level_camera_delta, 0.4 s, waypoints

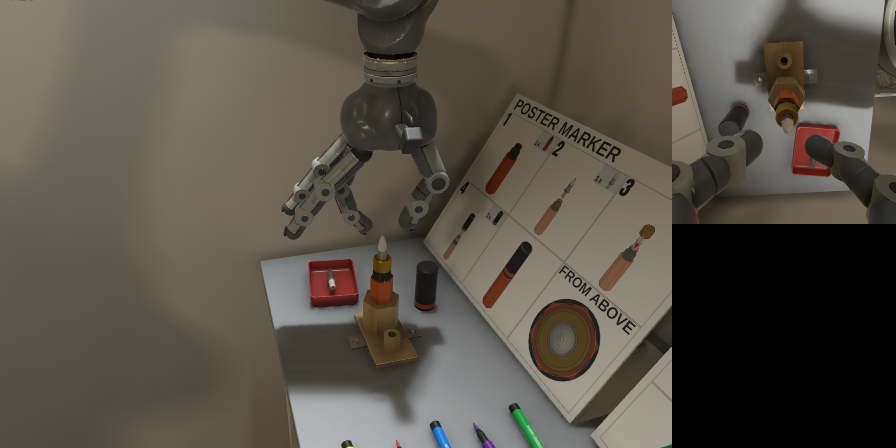R 58 332 599, 0 100 0, -99 0 -12, 33, tips 0 -29 175, 30 120 161, 0 27 178, -30 120 161. Camera 519, -1 50 87, 100 2 0

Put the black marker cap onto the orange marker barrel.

R540490530500400500510t500495500i500504497m500505500r500505497
